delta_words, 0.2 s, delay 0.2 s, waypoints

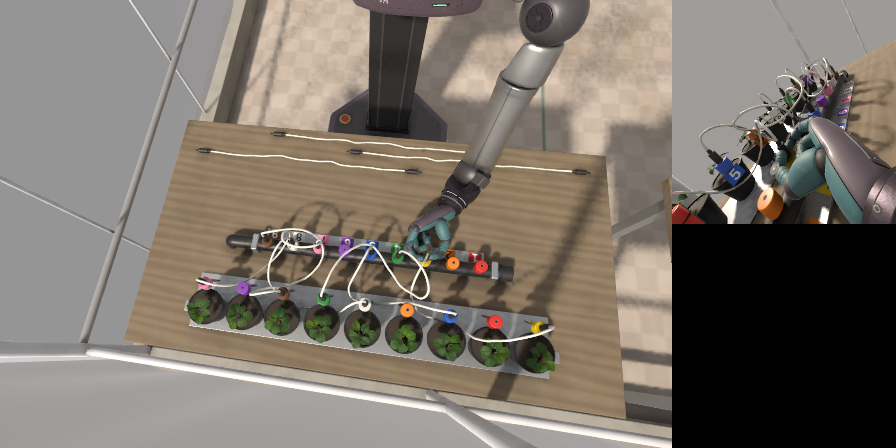R 143 845 185, -2 22 -97, -99 -14 -1, 0, tips 26 43 103, 18 63 107, 7 45 63, -10 43 55, -22 42 50. Base. Camera 909, -7 95 32, 100 7 0

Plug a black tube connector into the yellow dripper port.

R up 2 tipright 1t497520482i506470479m500501499r500500500l500500500 B500500500
